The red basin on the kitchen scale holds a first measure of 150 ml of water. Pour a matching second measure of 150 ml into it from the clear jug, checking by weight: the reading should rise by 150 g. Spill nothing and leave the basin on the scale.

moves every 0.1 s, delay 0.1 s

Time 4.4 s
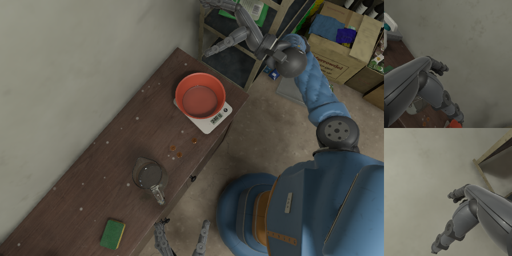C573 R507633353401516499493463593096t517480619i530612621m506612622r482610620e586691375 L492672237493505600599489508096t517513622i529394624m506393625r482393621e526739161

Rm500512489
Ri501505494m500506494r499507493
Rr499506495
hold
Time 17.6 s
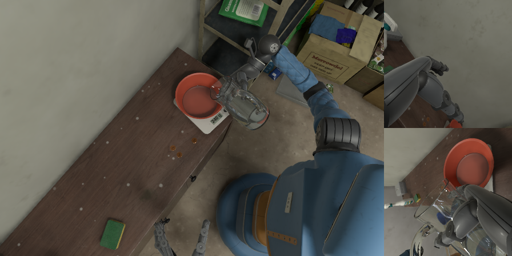C573 R534716340473504404446582518096t514492622i529609621m506605625r482610620e622736355 L492672237493505600599489508096t517513622i529394624m506393625r482393621e526739161

R501505499i501483505m498476500r498484504
R501500499499500496500i501483505m498476500r498484504
Ri501484505m498476500r498484504
Rt507523502i501484505m498476500r498484504
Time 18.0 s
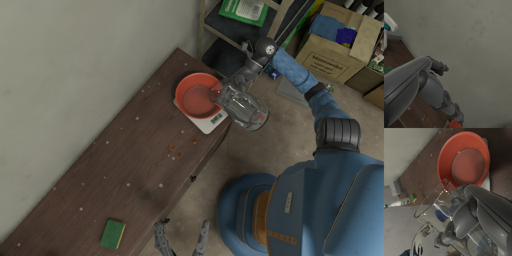C573 R534721340474503404450585516096t515492622i529609621m506605625r482610619e622736354 L492672237493505600599489508096t517513622i529394624m506393625r482393621e526739161

Ri501483505m498476500r498484504
Ri501483505m498476500r498484504
Ri501483505m498477500r498484504
Ri501483505m498476500r498484504
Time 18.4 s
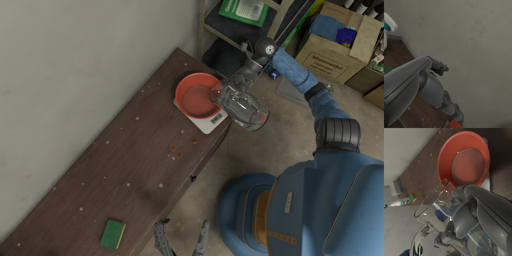C573 R534721340474503404450585516096t515492622i529609620m506605625r482610619e622736354 L492672237493505600599489508096t517513622i529394624m506393625r482393621e526739161

R502495498i501483505m498476500r498484504
Ri501483505m498476500r498484504
Ri501483505m498476500r498484504
Ri501483505m498476500r498484504
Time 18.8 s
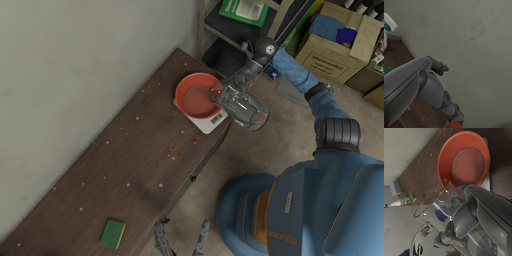C573 R534720340474503404450585516096t515492622i529609621m506605625r482610620e622736354 L492672237493505600599489508096t517513622i529394624m506393625r482393621e526739161

Ri501483505m498476500r498484504
R501496498i501483505m498476501r498484504
R501495498499500495500i501483505m498476501r498484504
R500493499498500493500i501483505m498476500r498484504
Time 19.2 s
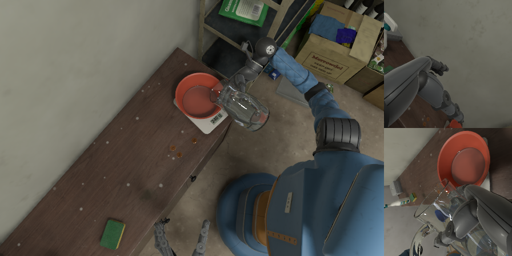C573 R534720340474503404450585516096t515492622i529609621m506605625r482610620e622736354 L492672237493505600599489508096t517513622i529394624m506393625r482393621e526739161

R500492499497500493500i501483505m498476500r498484504
R500492499497500493500i501483505m498476500r498484504
R500492499497500493500t505523502i501483505m498476500r498484504
R500492500497500493500i501483505m498476500r498484504
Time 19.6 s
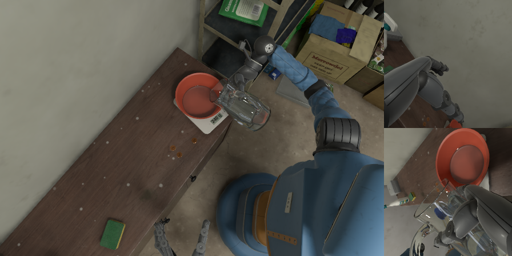C573 R534719340474502403455588514096t515492622i529609620m506605625r482610620e621734356 L492672237493505600599489508096t517513622i529394624m506393625r482393621e526739161

R500493500497500492500i501483505m498476500r498484504
R500492499497500492500i501483505m498476500r498484504
R500492498497500492500i501483505m498476500r498484504
R500493499497500492500i501483505m498476500r498484504
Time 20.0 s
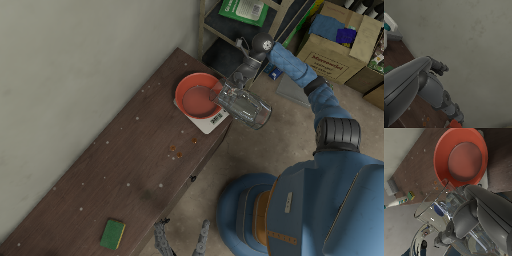C573 R533717341474500403462592510096t515492622i529609621m506605625r482610619e620731359 L492672237493505600599489508096t517513622i529394624m506393625r482393621e526739161

R500494499497500494500i501483505m498476500r498484504
R501495499i501483505m498476500r498484504e496500502
R501496499499500496500t502535502i498473507m500478498r500493502e496501501
R501496498t502538502i498472508e498498502
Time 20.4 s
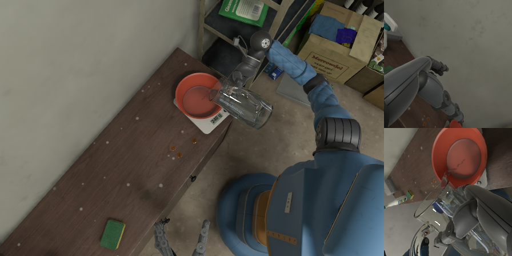C573 R533716341474498403466594507096t515492622i529609620m506605625r482610619e619731360 L492672237493505600599489508096t517513622i529394624m506393625r482393621e526740161

Re500497503
Ri498471508r500493502
Ri498475506
hold
